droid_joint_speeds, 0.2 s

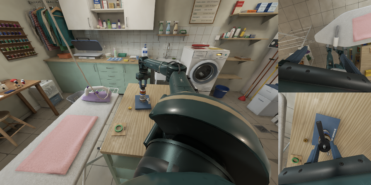R joints 95 75 -98 49 -87 88 3, 409 -676 181, 0 0 -100, -50 -87 0, 35. L joints -24 136 37 88 131 -94 25, 436 321 427, 0 0 -100, 0 -100 0, 110. Torso joints 478. Base. Head -58 33. Camera 76 -76 566, 44 -71 -55, -85 -53 0

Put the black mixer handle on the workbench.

[0.33, -0.03, 0.12, -0.04, -0.22, 0.39, -0.01, 0.74, 0.00, 0.01, 0.00, 0.00, 0.00, 0.00, 0.00, 0.00, 0.000, 0.000, 0.000, 0.00, 0.00, 0.00]
